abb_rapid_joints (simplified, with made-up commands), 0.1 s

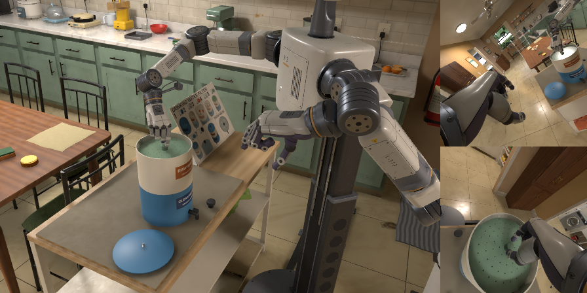R joints 84 50 -100 93 121 -56 -66, 513 -171 1118, -1 1 -100, -9 100 1, 12, tips 15 29 124, 15 67 126, 6 45 63, -10 43 56, -22 42 50. L joints -4 66 46 114 109 -83 -24, 415 401 1378, 27 -26 -93, -67 64 -37, 41, tips 15 -8 125, 15 -84 126, 6 -44 75, -10 -40 66, -22 -39 60. Torso joints 919. Base. Camera 722 1020 1776, -29 -82 -49, -95 32 3
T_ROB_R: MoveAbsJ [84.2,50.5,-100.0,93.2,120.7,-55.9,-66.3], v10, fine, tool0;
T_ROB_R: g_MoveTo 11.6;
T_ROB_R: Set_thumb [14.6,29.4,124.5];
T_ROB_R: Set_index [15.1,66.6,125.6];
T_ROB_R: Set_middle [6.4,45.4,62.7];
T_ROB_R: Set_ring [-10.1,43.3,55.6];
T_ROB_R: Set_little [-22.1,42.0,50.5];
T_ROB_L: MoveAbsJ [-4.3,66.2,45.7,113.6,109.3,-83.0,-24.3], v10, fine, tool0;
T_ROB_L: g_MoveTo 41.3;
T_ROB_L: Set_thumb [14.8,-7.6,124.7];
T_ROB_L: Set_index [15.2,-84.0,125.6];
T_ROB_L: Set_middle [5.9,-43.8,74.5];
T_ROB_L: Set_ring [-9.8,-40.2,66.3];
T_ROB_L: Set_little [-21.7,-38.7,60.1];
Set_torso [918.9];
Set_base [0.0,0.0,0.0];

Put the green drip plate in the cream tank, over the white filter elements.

T_ROB_R: MoveAbsJ [87.5,51.6,-100.1,94.7,122.0,-57.5,-64.9], v150, fine, tool0;
T_ROB_R: g_MoveTo 19.9;
T_ROB_R: Set_thumb [14.6,22.7,124.6];
T_ROB_R: Set_index [15.1,70.9,125.7];
T_ROB_R: Set_middle [6.4,44.3,67.8];
T_ROB_R: Set_ring [-10.1,40.6,60.2];
T_ROB_R: Set_little [-21.6,40.5,55.0];
T_ROB_L: MoveAbsJ [-6.4,67.2,36.1,116.2,104.9,-74.0,-25.0], v400, fine, tool0;
T_ROB_L: g_MoveTo 26.3;
T_ROB_L: Set_thumb [14.8,-19.1,124.7];
T_ROB_L: Set_index [15.2,-72.8,125.6];
T_ROB_L: Set_middle [5.8,-43.9,74.6];
T_ROB_L: Set_ring [-9.9,-40.2,66.0];
T_ROB_L: Set_little [-21.5,-38.8,60.0];
Set_torso [914.7];
Set_base [0.0,0.1,0.0];
